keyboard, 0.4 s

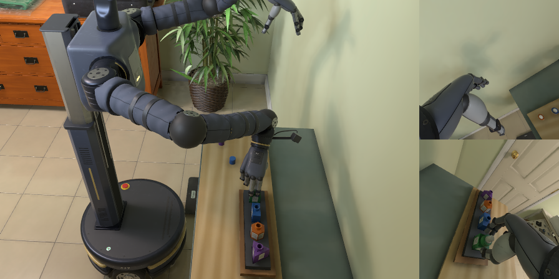R 166 880 760, 0 100 0, -32 0 -95, 32, tips 15 23 124, 24 71 125, 6 70 125, -10 41 64, -21 39 58. L 258 535 1176, 0 100 0, -100 0 3, 96, tips 15 12 123, 21 -106 124, 4 -106 125, -13 -107 122, -28 -104 102. Base. Camera 985, 1 66 75, 100 -2 0

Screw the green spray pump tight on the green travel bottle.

R> q38 x1 ring 0 0 2 little 0 0 1
